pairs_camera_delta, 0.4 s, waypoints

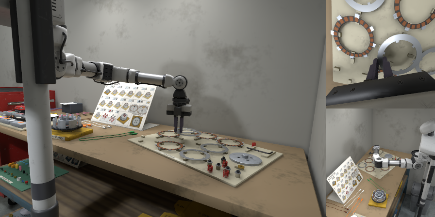R 72 102 974, -3 99 15, 96 7 -28, 13. Base. Camera 299, 4 -99 -14

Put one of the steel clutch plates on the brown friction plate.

position x=-62 y=-72 z=-4 rotation rx=-0.1 ry=-4.1 rz=-0.5 grip=-7 | base forward=+0 left=+0 turn_left=+0.0
